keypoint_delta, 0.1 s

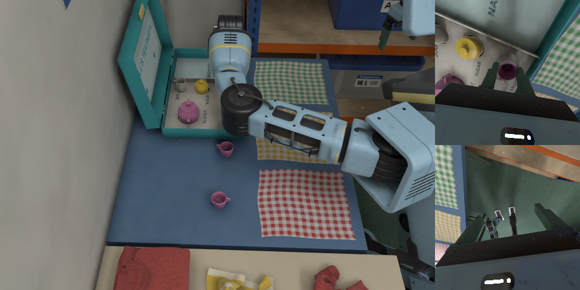R 547 782 1117, 0 100 0, 90 0 43, 110. L 34 896 1055, -1 100 6, 99 0 12, 38. Base. Camera 948, 0 75 66, 100 0 0

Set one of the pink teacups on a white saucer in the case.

R500500500 L501506499496500499504500501 B500500500
